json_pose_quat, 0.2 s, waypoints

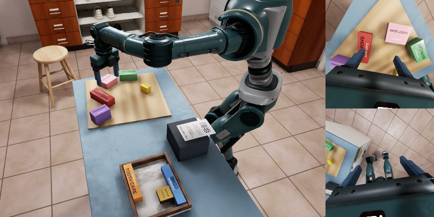R 404 -102 1165, 0 0 -100, 0 -100 0, 110. L 500 406 950, 0 0 -100, -19 -98 0, 84. Base. Camera -123 1100 1560, 35 -67 -65, -88 -47 1
{"right": {"position": [0.404, -0.102, 1.165], "rotation": [0.000, 1.000, -0.001, 0.001], "gripper": 0.110}, "left": {"position": [0.500, 0.406, 0.950], "rotation": [0.002, 0.995, -0.097, 0.000], "gripper": 0.084}, "base": [0.000, 0.000, 0.000]}

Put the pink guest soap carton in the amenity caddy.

{"right": {"rotation": [0.000, 1.000, -0.001, 0.000]}, "left": {"position": [0.533, 0.367, 0.940], "rotation": [0.002, 0.996, -0.094, 0.003]}}
